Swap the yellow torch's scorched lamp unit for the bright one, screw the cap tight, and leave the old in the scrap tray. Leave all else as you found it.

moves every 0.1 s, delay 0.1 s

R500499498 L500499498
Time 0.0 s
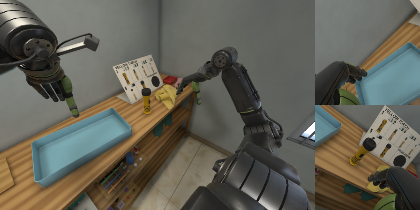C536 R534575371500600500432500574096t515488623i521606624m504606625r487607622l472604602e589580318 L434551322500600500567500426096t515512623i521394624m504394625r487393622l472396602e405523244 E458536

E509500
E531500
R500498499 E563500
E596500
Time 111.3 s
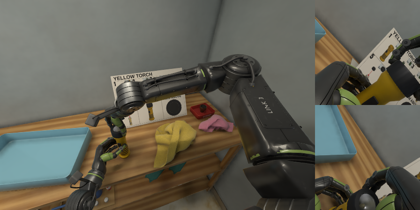C538 R460591328499600500427500568050t511514624i525578625m507580625r490543555l478542550e554532327 L459611327574500567567500426034t515478624i521429626m504429626r487428622l473432609e437630204 E478538

hold
Rt515536490i496482497
Lt503469490i500518495m500511496r500506499
Lt501489498i500506499m500504499r500502500l500501500
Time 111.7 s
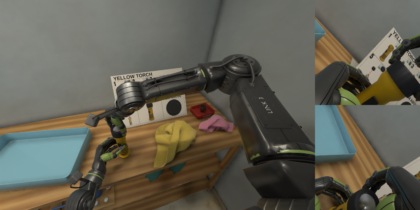C538 R460591328499600500427500568050t512513624i524578625m507580625r490543555l478542550e554532327 L459611327574500567567500426034t515478624i521429626m504429626r487428622l473432609e436630204 E478538

Lt500501500i500499500m500499500r500499500l500499500
Lt500503500i500497500m500497500r500497500l500497500
Lt500504500i500495500m500495500r500495499l500494500
Rt501535491m500485496 Lt500515499i500484499m500486499r500485499l500481500
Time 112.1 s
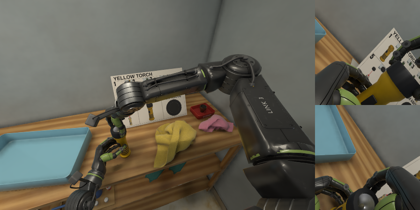C538 R461591329499600500427500569050t520514625i523579625m505579625r490543555l478542550e554532327 L459611327574500567567500426038t515480624i521427626m504427626r487427623l473432609e437630204 E478538

Rt496535491m501486496 Lt500515499i500487499m500488499r501487499l500484500
Rt494535491 Lt500510500i500492499r501492500
Rt493535491i500481496 Lt500502501i500499500m500498500l500496499
hold
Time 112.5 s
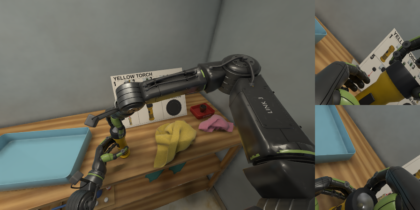C538 R460591328499600500428500570049t525514624i521579625m505577625r490543555l478542550e553532327 L459611327573500568568500427066t515494624i521413625m504414625r488413622l473413610e438631204 E478538

R500498500500499500500 L499499498t500504500i500495500m500494500r500494500l500495499
R500499499500495499500t497535491 L493498493500501500500t500507500i500493500m500492500r500492500l500495498
R500499499501489499500 L487497487500502500500l500495498
R500499498501481499500 L483496483l500496498e482495485
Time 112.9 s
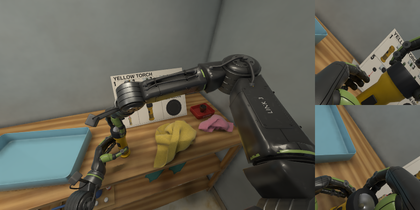C538 R460591329500600500426500567050t520514624i523579625m505578625r490543555l478542550e553532327 L458610326573500568568500427073t515497624i521409625m504409625r488408622l473408608e437630202 E478538

R500499498500475500500t498535491 L483494482i500499500e486495483
R501499499499472500500 L483492483e483494484
R501498500499472500500 L482489483e481493484
R500498500500478500500 L479483480
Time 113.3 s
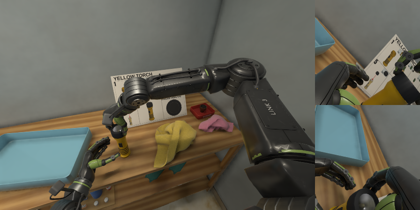C538 R460591328500600500408500539050t516514624i523578625m506579625r490543555l478542550e558535328 L451609319574500567567500426080t515501624i521406625m504406625r488405622l473405606e429628196 E478538

R500498499500485500500 L478478478
R500498498500492500500 L481480481
Rt501527495i499487498m501487497 L487486487
Rt500509499i500496499m500495499 L494493493
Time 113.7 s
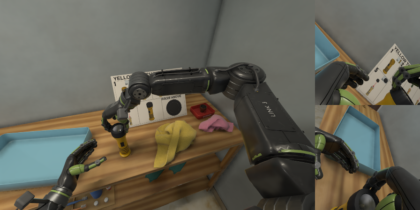C538 R460591328500600500401500516050t515514624i523578625m506579625r490543555l478542550e560538328 L442601311574500567567500426080t515501625i521406625m504406625r488405622l473404606e421624188 E478538

R501499500t500499500i500501500m500501500
Rt500497500i500504500m499503500
Rt501496500i499505500m500505500
Rt501485499i500517500m500517500r500499504l501498504
